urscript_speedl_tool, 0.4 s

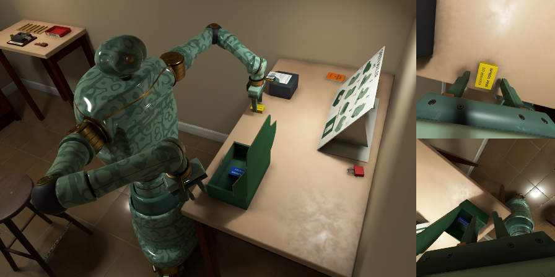R -126 772 564, 22 97 12, -90 24 -36, 30. L 120 947 1177, 1 100 0, -41 0 -91, 68. Base. Camera 983, -8 69 71, 99 12 0

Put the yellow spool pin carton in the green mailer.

speedl(in_tool([0.000, 0.000, 0.000, 0.00, 0.00, 0.00]), a=5) # right
rq_move(185) # right
speedl(in_tool([0.001, 0.000, 0.041, 0.00, 0.02, 0.00]), a=5) # left
rq_move(112) # left
set_base([0.000, 0.000, 0.000])
